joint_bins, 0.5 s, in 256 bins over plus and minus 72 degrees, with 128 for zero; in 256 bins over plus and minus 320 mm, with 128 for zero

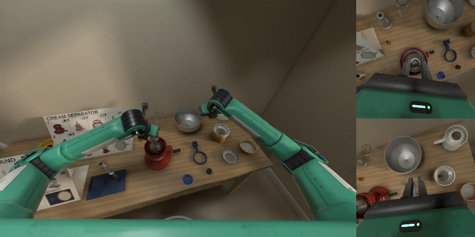R joints 50 32 -51 106 -140 90 43, 657 -156 258, 48 8 -88, 16 -99 0, 13. L joints 48 39 -59 126 -137 93 53, 527 131 249, 43 -13 -90, -28 -96 0, 27. Torso joints 751. Base. Camera 137 0 763, 70 0 -72, 1 -100 0

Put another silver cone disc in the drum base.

128 128 128 128 128 128 128 31 127 128 127 127 127 126 127 38 128 128 128 128
